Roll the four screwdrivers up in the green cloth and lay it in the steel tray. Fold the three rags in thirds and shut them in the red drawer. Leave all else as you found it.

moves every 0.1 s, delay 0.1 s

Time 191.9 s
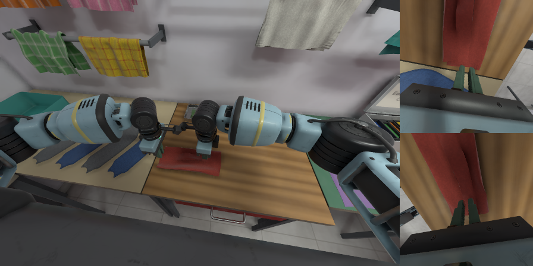C551 R501624321500600499514501599010e570561289 L460621323500600500485499401010e389562294 E508550

R479504521 L494500515
R481504520501500500495 L495500514500500500495
R483504517 L495500512
R486503514 L496500510
R492502508 L498500506
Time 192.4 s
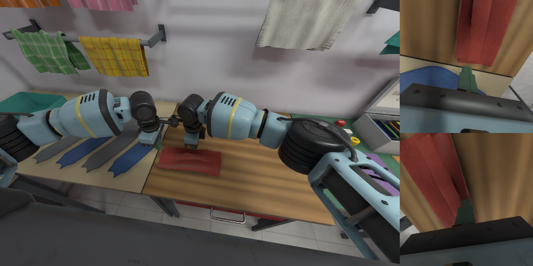C551 R491626331501600500514500599000e554562289 L457621331500600499485499401000e390562295 E508550

hold
hold
hold
R495502499
R490504498
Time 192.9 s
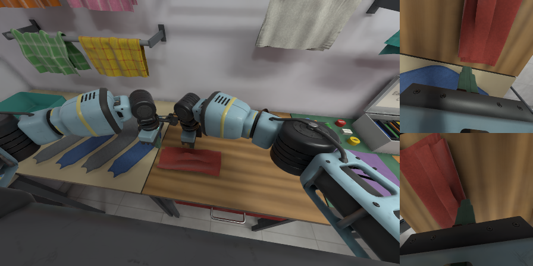C551 R490627333501600500514500599000e553562289 L457621332500600499485499401000e390561295 E508550

R490506497
R493506498
R497508499
R499509500
R500508500e498501499
